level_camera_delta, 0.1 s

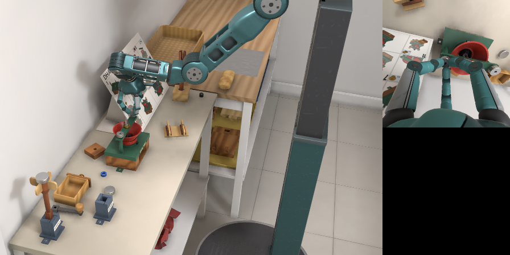R -184 1058 1574, -1 100 -1, -53 -1 -85, 11, tips 0 -14 151, 12 7 151, -12 7 152. Base. Camera 1229, 2 58 81, 100 -4 0

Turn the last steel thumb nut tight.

R502492501501473499489t500508497i489494494m512493494 B500500500
